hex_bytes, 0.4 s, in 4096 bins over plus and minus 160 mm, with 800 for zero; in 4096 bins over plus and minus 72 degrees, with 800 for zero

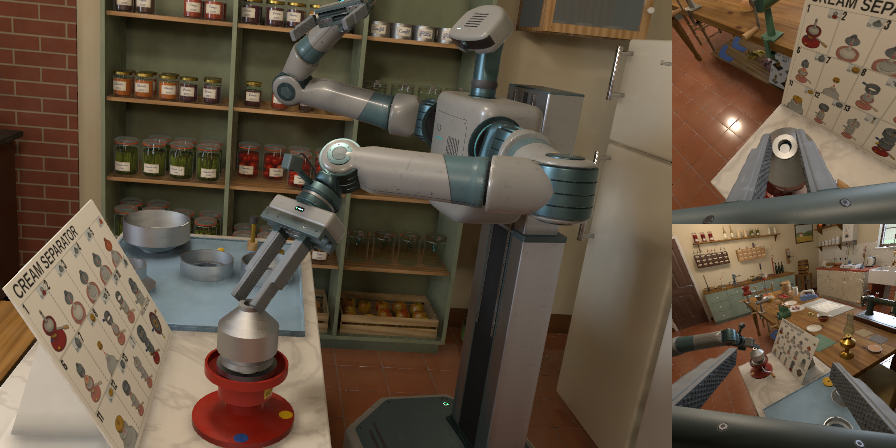R -37 4 1613, -35 33 -88, -86 27 44, 128. L -91 394 918, -48 71 -51, -74 0 67, 33. Base. Camera 601, 3 28 96, 100 -9 0

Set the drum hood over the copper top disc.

800800800800800800000774800892800800800FFF800800800
